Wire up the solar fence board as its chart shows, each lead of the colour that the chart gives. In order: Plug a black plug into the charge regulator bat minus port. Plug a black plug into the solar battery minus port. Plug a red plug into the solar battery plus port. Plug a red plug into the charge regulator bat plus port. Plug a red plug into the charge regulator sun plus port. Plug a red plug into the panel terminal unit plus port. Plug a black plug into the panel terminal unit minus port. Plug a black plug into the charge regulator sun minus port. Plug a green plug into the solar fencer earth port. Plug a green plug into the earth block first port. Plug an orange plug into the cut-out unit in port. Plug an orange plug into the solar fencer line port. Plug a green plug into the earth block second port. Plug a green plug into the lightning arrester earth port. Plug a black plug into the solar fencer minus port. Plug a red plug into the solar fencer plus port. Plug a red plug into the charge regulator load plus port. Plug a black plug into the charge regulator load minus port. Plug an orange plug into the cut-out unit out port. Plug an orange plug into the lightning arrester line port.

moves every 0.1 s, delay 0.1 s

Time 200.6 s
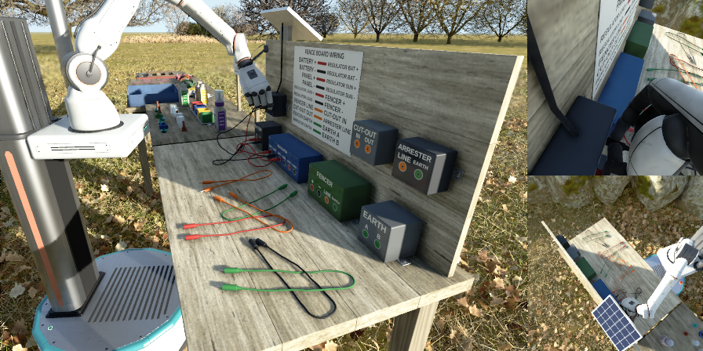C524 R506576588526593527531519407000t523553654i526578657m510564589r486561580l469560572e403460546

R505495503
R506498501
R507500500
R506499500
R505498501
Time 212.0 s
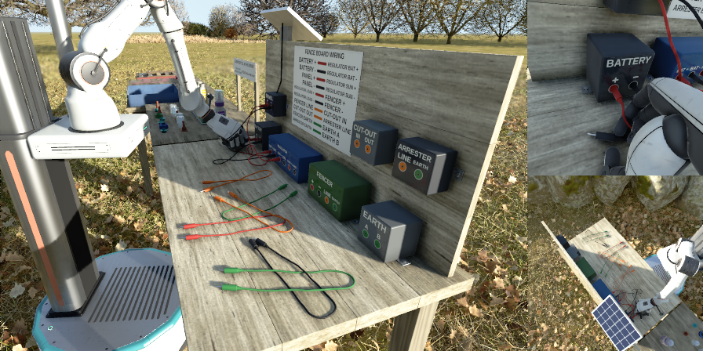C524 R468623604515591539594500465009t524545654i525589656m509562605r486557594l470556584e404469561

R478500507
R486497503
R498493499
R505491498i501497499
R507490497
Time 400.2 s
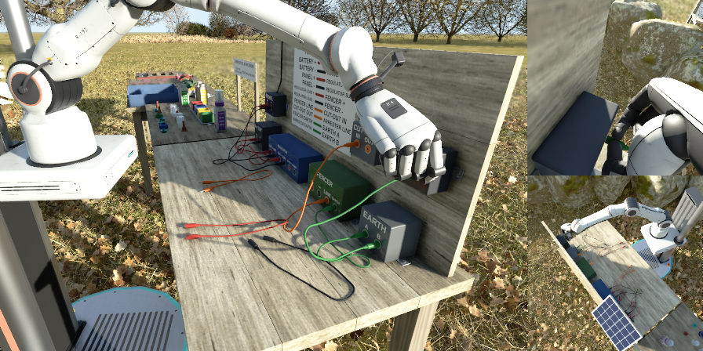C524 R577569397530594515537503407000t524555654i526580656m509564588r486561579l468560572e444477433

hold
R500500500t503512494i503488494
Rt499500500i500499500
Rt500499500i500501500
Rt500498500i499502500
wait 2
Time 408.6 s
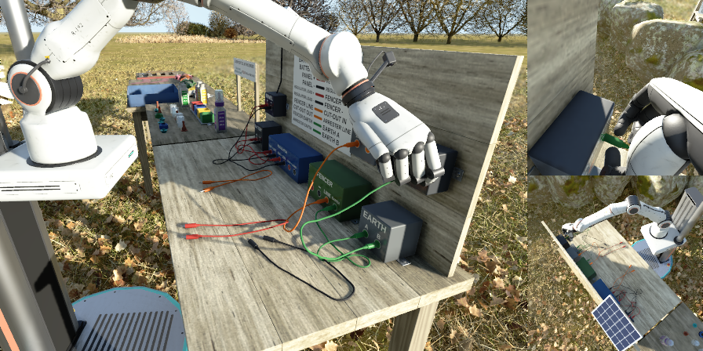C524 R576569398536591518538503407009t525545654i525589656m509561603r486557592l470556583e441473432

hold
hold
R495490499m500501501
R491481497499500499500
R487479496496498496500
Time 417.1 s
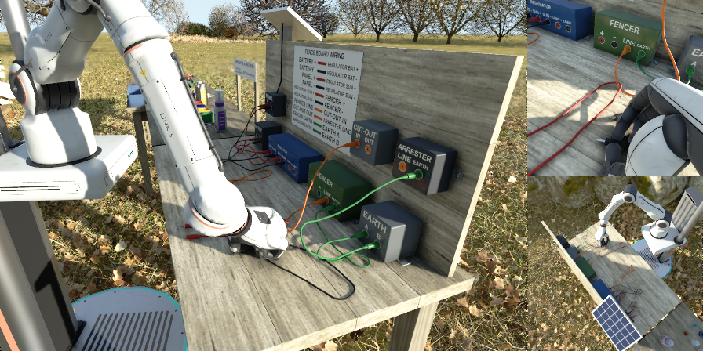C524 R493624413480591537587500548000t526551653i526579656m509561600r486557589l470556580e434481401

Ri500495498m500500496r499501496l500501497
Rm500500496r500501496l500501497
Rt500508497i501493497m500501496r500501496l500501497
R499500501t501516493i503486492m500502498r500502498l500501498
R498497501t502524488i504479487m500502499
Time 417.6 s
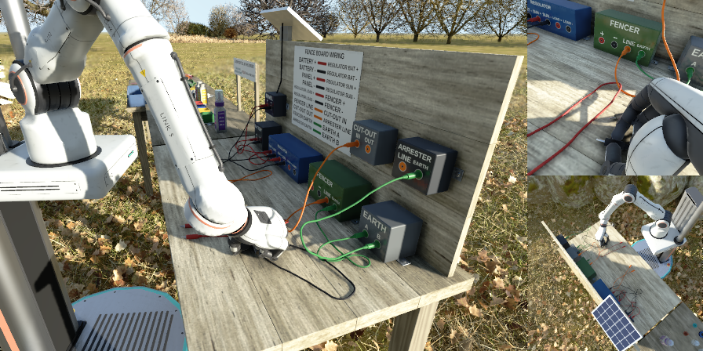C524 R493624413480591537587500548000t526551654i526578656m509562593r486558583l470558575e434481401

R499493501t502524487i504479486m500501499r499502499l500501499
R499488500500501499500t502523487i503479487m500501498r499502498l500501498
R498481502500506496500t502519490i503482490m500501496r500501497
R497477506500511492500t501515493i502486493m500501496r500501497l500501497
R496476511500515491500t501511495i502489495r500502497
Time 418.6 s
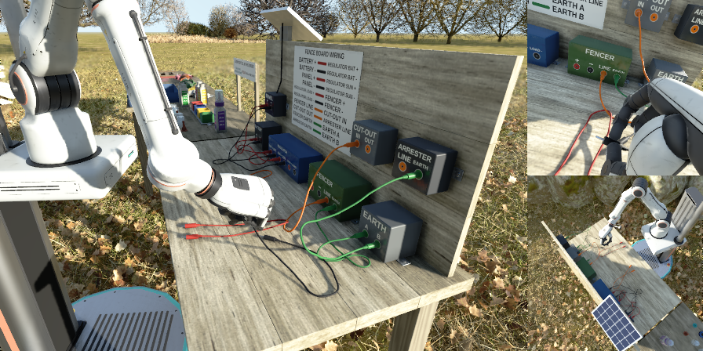C524 R493608422506592538598487515000t524553655i529578657m509565588r485561579l468560571e421461412

R497487526501518500500t504525485i504477484m500499501
R499489526501517500500
R501492524501516501500i505477485
R502494523501515501500
R504497522500515500500
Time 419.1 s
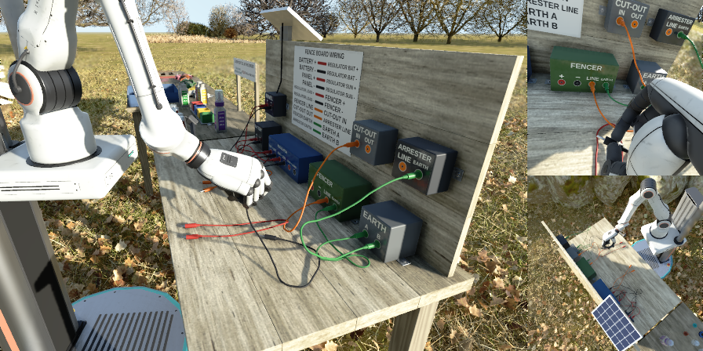C524 R493601436518592535598488482000t525553655i526578657m509564589r486562579l469560572e414452428

R506498520500514500500
R507500518501513500500
R508502517501513500500
R510504516500513500500
R512504515500514500500
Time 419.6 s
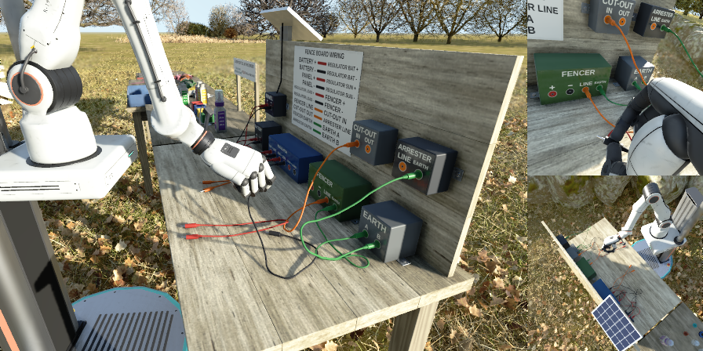C524 R497601446526592531590489457000t525553655i526578657m509564589r486562579l469560572e414451440

R512506514500514500500
R514507513500515500500
R515509512500516500500
R516509511500516499500
R517510510500516499500
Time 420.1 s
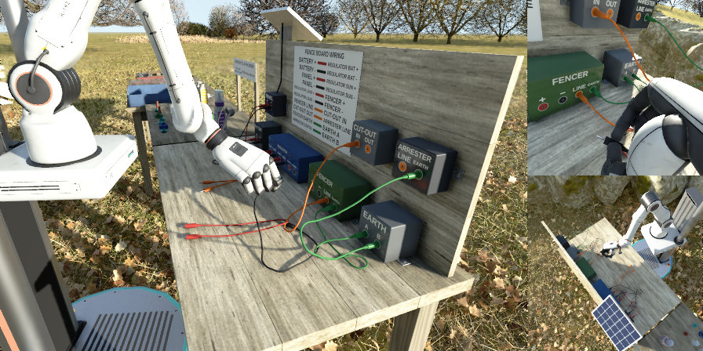C524 R505605454533592523575490434000t525553655i526578657m509564589r486562579l469560572e420455452

R519510509500517500500
R519511508500518500500
R519512507500519499500
R520512506500519499500
R519511505499518500500
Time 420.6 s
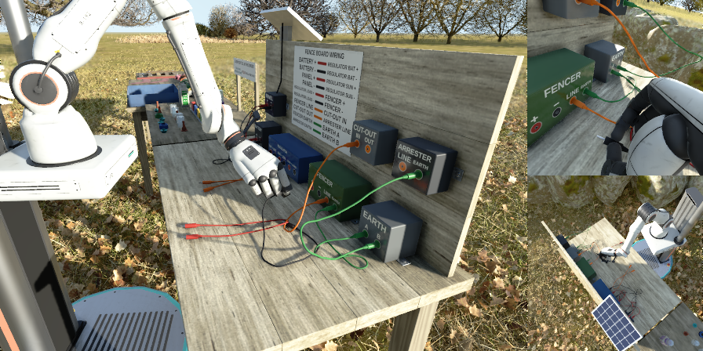C524 R515611458539591512549490414000t525553655i526578657m509564589r486562579l469560572e429464464

R515509503499514500500
R510507502500510500500
R504503500500505500500
R501500499500502499500
Rt505523486i505479486
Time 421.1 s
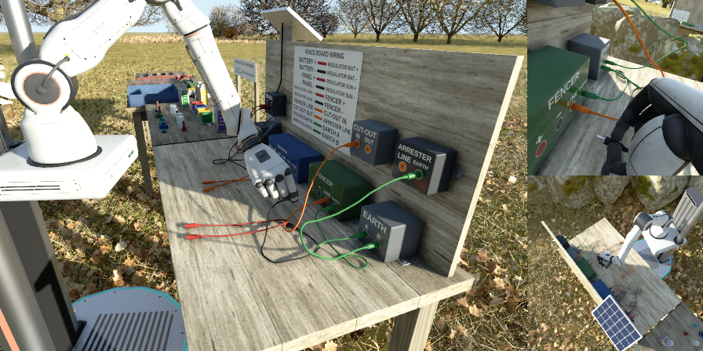C524 R522616460541591502528490405000t525553655i526578657m509564589r486562579l469560572e436472470

R499499499500500500500t504519489i503483489m500501498r499501499l500500499
Rt504515492i503487492m500501497r499501498
Rt503512494i502490494m500501498
Rm500500501l501500500
Ri500489494r500500501l501500501
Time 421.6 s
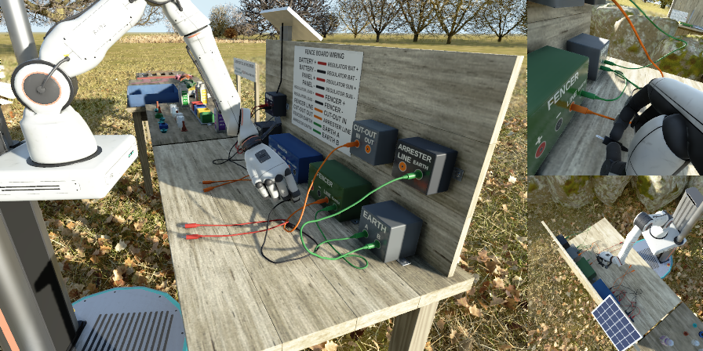C524 R522616460541591502528489405000t526553655i528578657m509565586r485562578l468560571e436473470

R500499498
hold
hold
hold
R506499501499497502500
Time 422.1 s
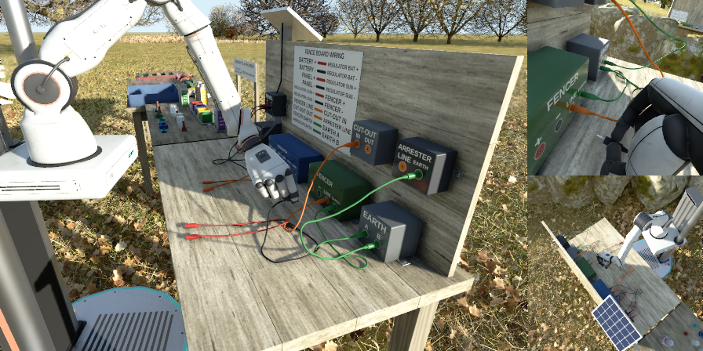C524 R523616459541591502528489405000t525552655i526578657m509565588r485562579l468560571e436473470

R514499503499493504500
R517499503499491504500
R517498504499492504500t503515492i503487493m500500501r500499500l501499501
R518498505499495502500t503517491i503485491
R518498506t504520489i504483489
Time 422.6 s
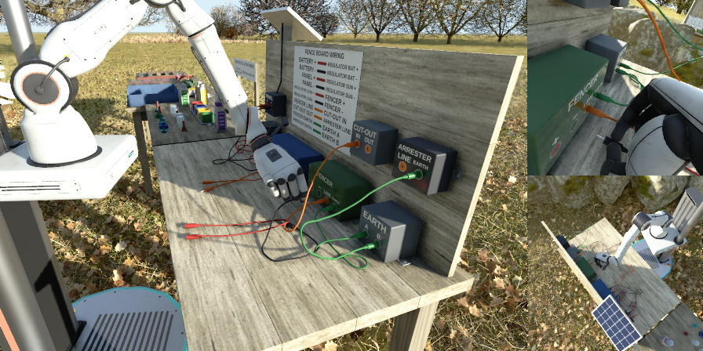C524 R529616461535594504539490409000t525552655i526578657m509564588r485562579l468560572e438474468

R514500505t503517491i502485491
R510499504r500501499
R507498503t503512493i502490494m500500499l500501499
R505499502t503512494
R504499501l501500500
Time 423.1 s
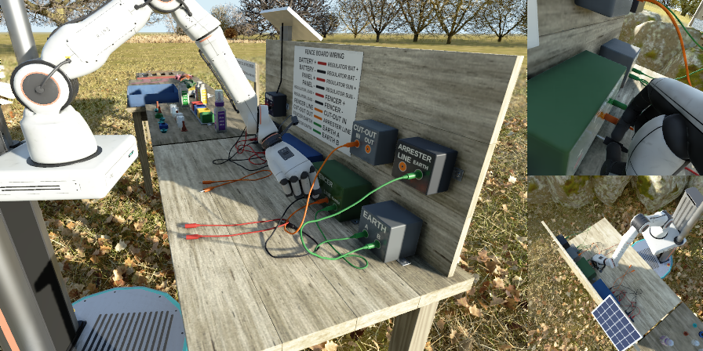C524 R537616464534594505541490409000t525552655i526578657m509564589r486562579l468559572e440477469

R504499501m500500501
hold
hold
Rt503515492i502487493
Rt503517491i503485492
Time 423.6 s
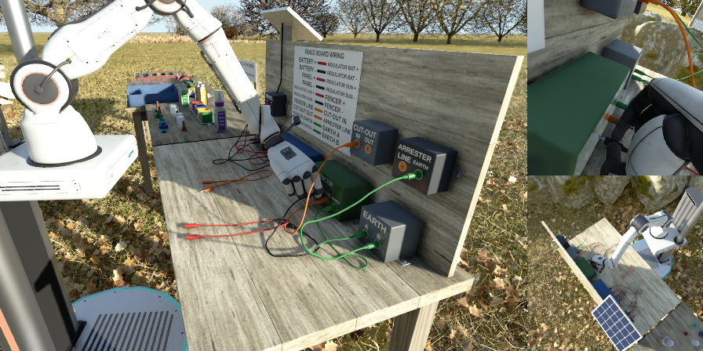C524 R539616464534594505541490409000t526552655i526578657m509564589r486562579l469560572e441478469

Rt504521488i504482489
R500498500t504523487i504480488
Rt505525485i505478486
R501498501
R502498502i505477485
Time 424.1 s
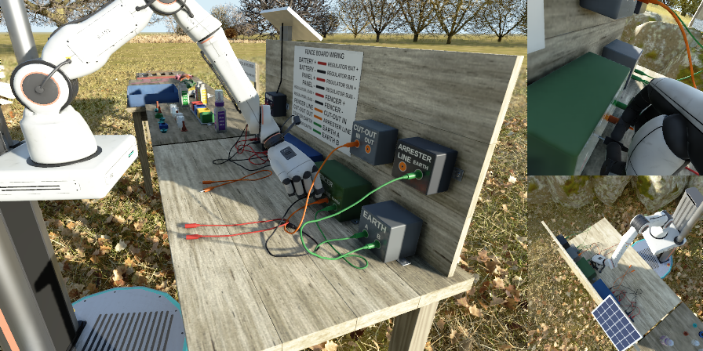C524 R539616464534594505541490409000t526553655i526578657m509564589r486562579l469560572e440478469

R504498502
R506498503
R507498504
R507498504
hold
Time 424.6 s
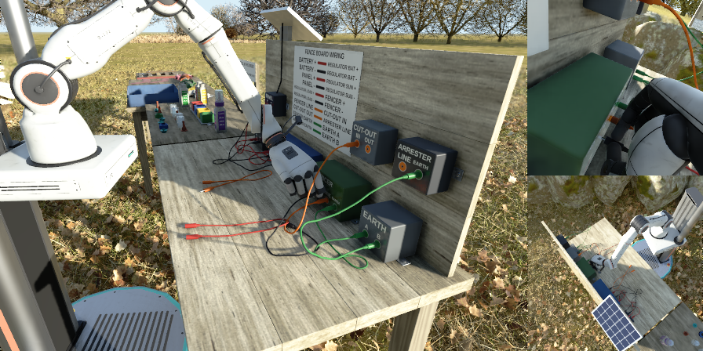C524 R540616465534594504540490409000t525553655i526578657m509564589r486562579l469560572e441479469

R506498503
hold
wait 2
R506498503
R507498504
R508498504t503524486
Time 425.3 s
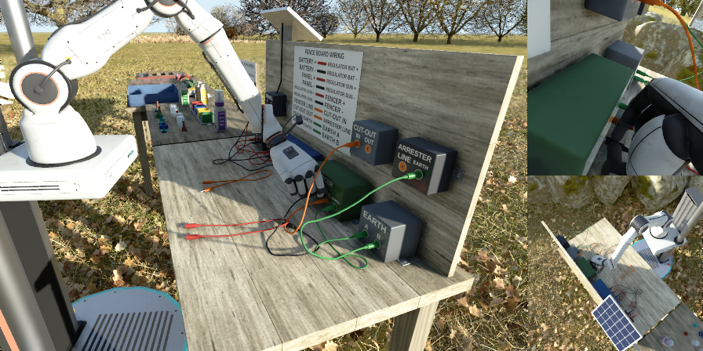C524 R540616465534594504540490409000t525553655i526578657m509564589r486562579l469560572e441479469

R509498504
R508499504500500500500
R507498504
R507497504
R506497505
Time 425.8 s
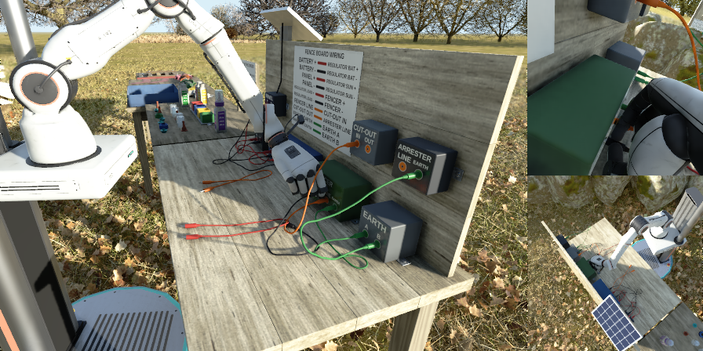C524 R542616466534594504540489409000t523553654i526578657m509564589r486562579l469560572e442480470

R506499503
R506501502
R506500502
R506499503
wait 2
R503499502
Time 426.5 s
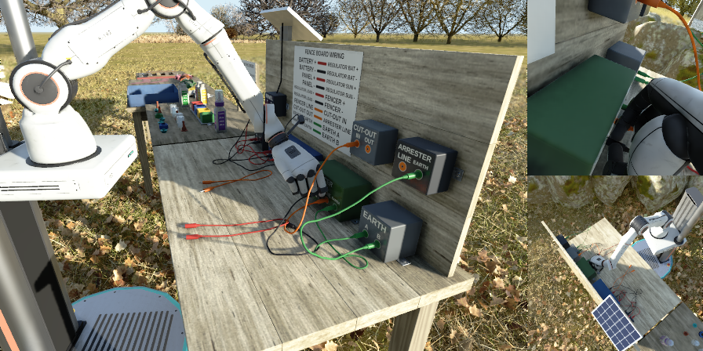C524 R542616466534594504540489409000t522553654i526578657m509564589r486562579l469560572e442480470

R501499501
R498500500
R497500499
R496500499
hold
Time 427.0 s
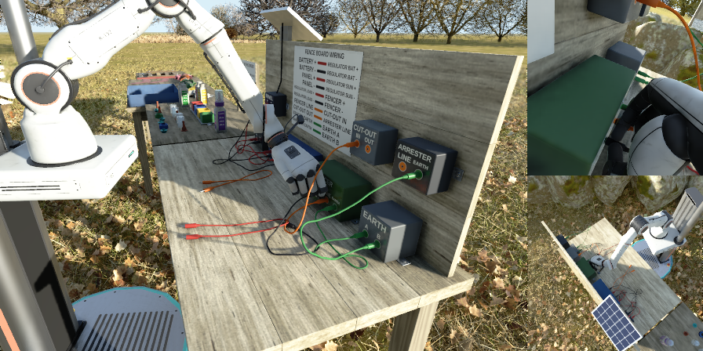C524 R541616466535594504540489409000t523553655i526578657m509564589r486562579l469560572e441479470

hold
R499500500t503518490i504482489
R501500501t501506497i501493497
Rt500499500i500501500l500500501
Rl500500501
R500500500t501498500i500502500l501500500
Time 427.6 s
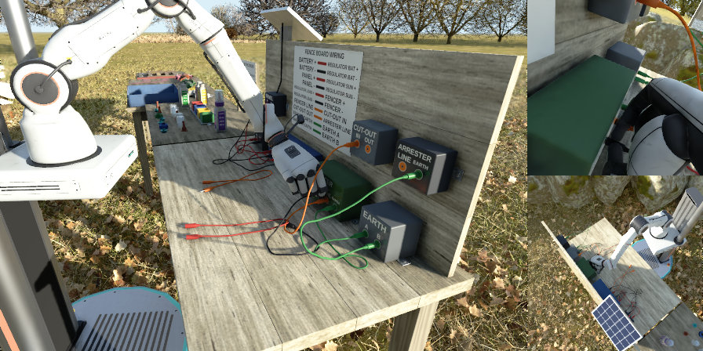C524 R542616466534594504540490409000t523552654i526579657m509564589r486562579l468560572e441479470

Rt501497500i500502500l501500500
Rt500494500i499507500m500499502r500499502l501499501
Rt500493500i498510499m500499508r500495505l500500504
Rt501496500m500499508r500497508l501498505
Rm500500509r500499505l501497508
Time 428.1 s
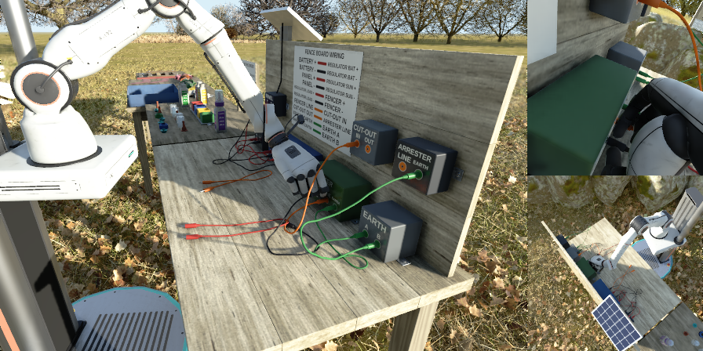C524 R542616466534594504540489409009t523545654i525588656m509563594r486558582l468559574e441480470

Rm500499508r500502506l501497507
Rm500500503r500501505l500500504
Ri500498500m499500503l501500503
Rm499500503r500500503l501500502
Rm500500503r500499502
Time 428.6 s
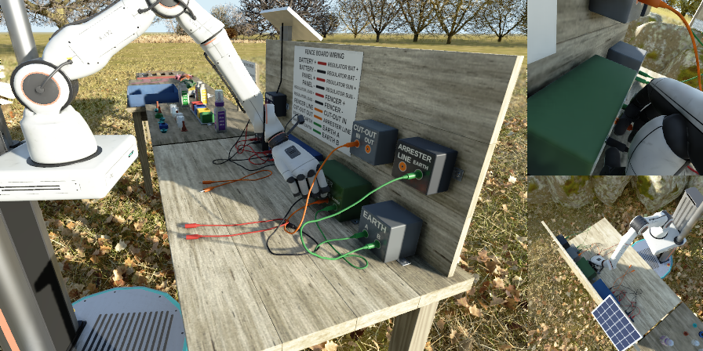C524 R542616466534594504540489409010t524545654i525590656m509563602r486559591l469556583e441480470

R496492498i500498500m500500502l500499501
R492483497500499500500r500499501
R489478496498494499500r500499501
R487478495497487498500m500500501r500499501
R485481494496483497500
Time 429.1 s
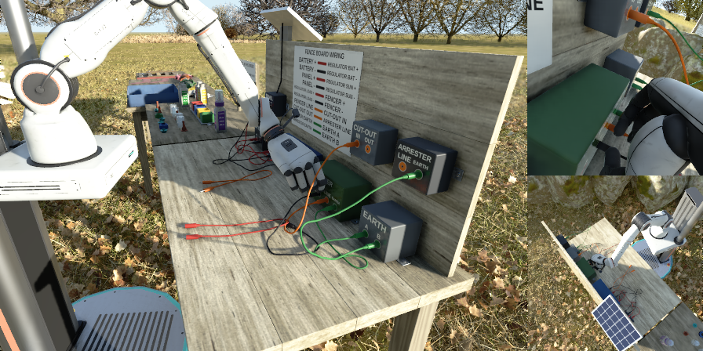C524 R538609465535594505546487412009t524545654i525589656m509562605r486558593l469555584e438474468

R482483494497483497500
R480485495497483497500
R481487495498483497500
R481489495498483497500
R480490494499484497500
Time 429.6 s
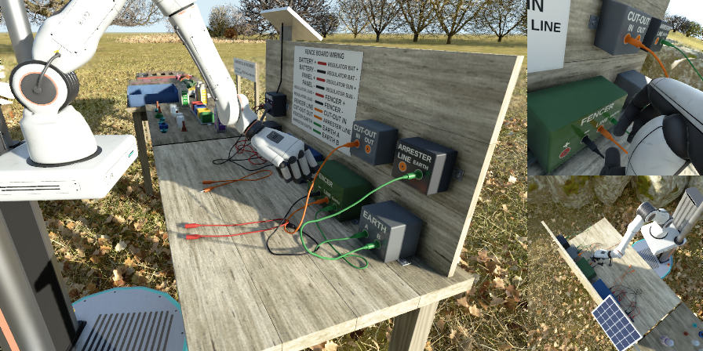C524 R529601463538592511571479433009t525545654i525589656m509562605r486557594l469555584e428462461

R480491494500484498500
R481492494500484498500
R482493494500485498500
R481494494501484499500
R482494494501484499500
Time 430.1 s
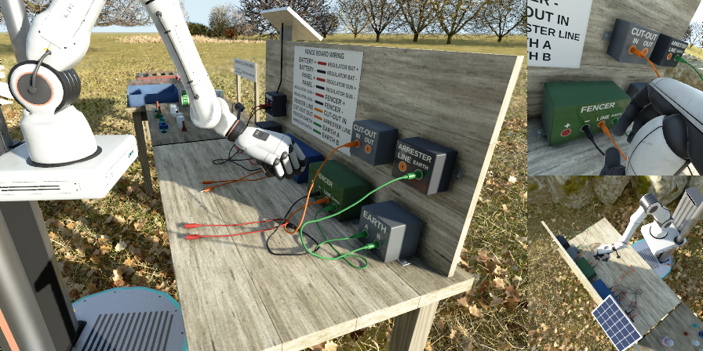C524 R519597461537591520587474458009t525545654i525589656m509562605r486557594l469555584e421455452

R482494494501485499500
R483495494501484500500
R483496493501484500500
R483497493501484500500
R483497493502484500500
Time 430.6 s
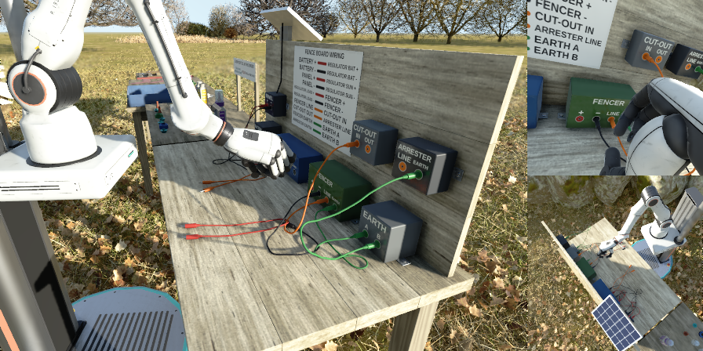C524 R509594459530590531595474485009t525545654i525589656m509562605r486557594l469555584e417452443

R483497492502483501500
R483498492501483501500
R489499494501489501500
R496499497
hold
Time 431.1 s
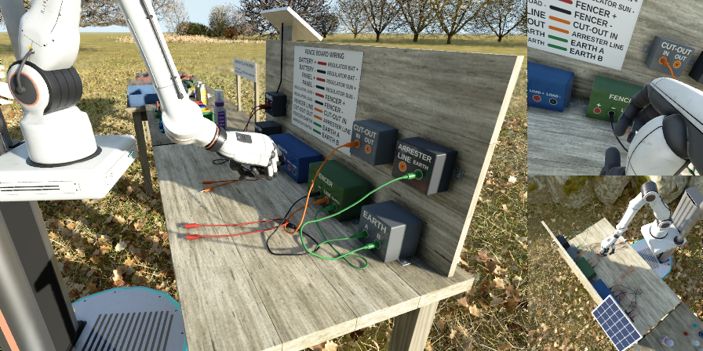C524 R500594456520590539596475509009t524545654i525589656m509562605r486557594l469555584e415452434

hold
hold
R493499496500492501500
R485500493500484501500
R482501490500482502500
R482502491500481503500
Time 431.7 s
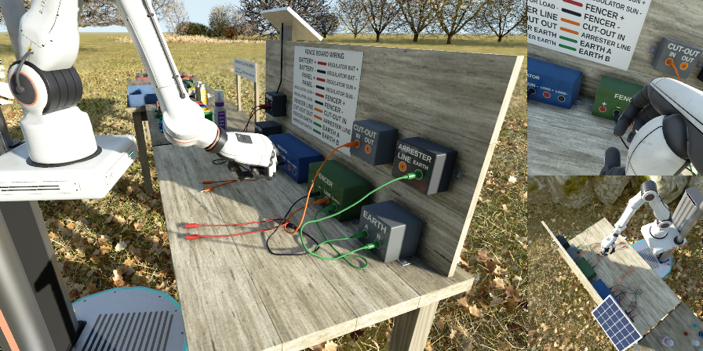C524 R497594455515590540595476520009t525545654i525589656m509562605r486557594l469555584e415452431

R483502491500482503500
R483503490500482503500
R483504490500481503500
R484505491500481503500
R485505491499481504500
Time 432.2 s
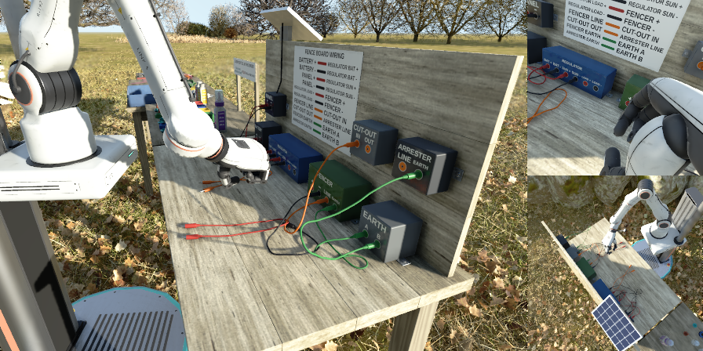C524 R487595450496591542583480551009t525545654i525589656m509562605r486557594l469555584e418456423

R485506491498482504500
R486507492498482503500
R486507492498481503500
R486507492498481503500
R486508493498482503500
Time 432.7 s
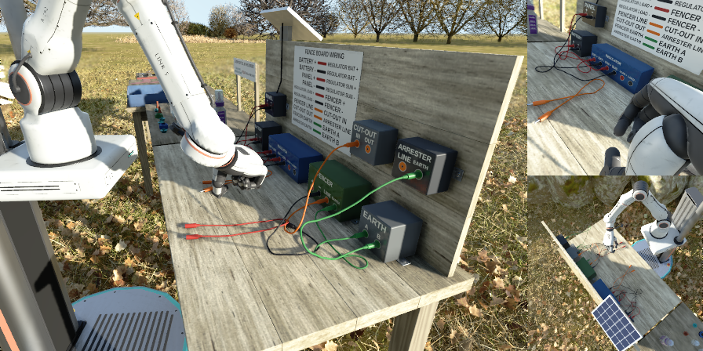C524 R478599445477591534562486577009t525545654i525589656m509562605r486557594l469555584e424461419

R487509494497482502500
R487509494497482502500
R488509494497482502500
R488509494497482502500
R488510495497482502500
